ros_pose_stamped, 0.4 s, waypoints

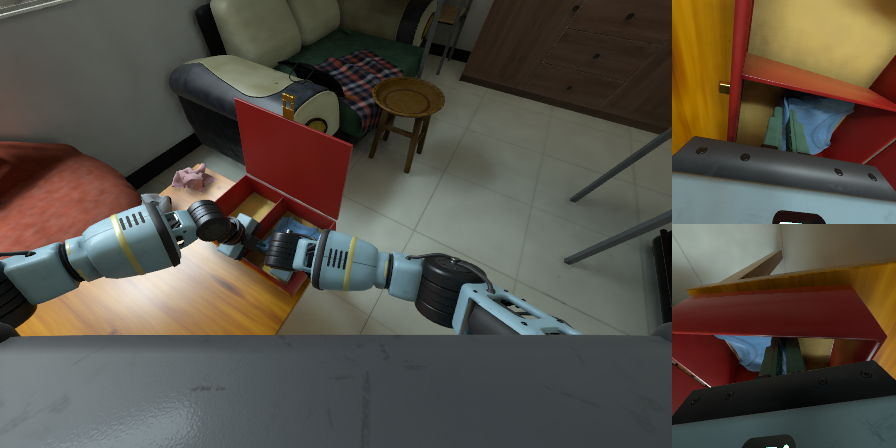R 465 124 602, 31 10 -94, -87 44 -24, 7. L 507 230 605, 16 -24 -96, 86 -44 25, 7. Base. Head 0 58. Camera 207 0 1217, 53 0 -85, 0 -100 0
right_pose: {position: {x: 0.4649, y: 0.1244, z: 0.6025}, orientation: {x: -0.528, y: 0.833, z: -0.043, w: 0.160}}
right_gripper: {position: 0.0068}
left_pose: {position: {x: 0.5071, y: 0.2296, z: 0.6046}, orientation: {x: 0.848, y: 0.510, z: 0.009, w: 0.144}}
left_gripper: {position: 0.0071}
base: {forward: 0.0000, left: 0.0000, turn_left: 0.000}
head: {pan: -0.001, tilt: 1.014}

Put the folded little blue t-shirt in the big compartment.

right_pose: {position: {x: 0.4540, y: 0.1323, z: 0.5903}, orientation: {x: -0.527, y: 0.841, z: 0.004, w: 0.124}}
right_gripper: {position: 0.0047}
left_pose: {position: {x: 0.4952, y: 0.2376, z: 0.5890}, orientation: {x: 0.849, y: 0.518, z: -0.028, w: 0.099}}
left_gripper: {position: 0.0062}
base: {forward: 0.0000, left: -0.0001, turn_left: 0.000}
